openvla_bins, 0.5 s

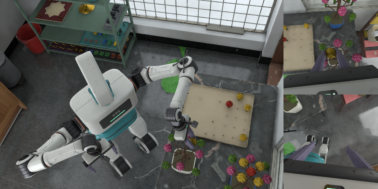R -186 333 1405, 14 50 85, -76 61 -23, 128. L 259 242 1424, 46 59 67, -26 81 -53, 40. Base. Camera 1671, -14 -50 -85

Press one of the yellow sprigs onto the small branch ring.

128 128 128 128 128 128 255 127 128 128 128 128 127 60 128 128 128
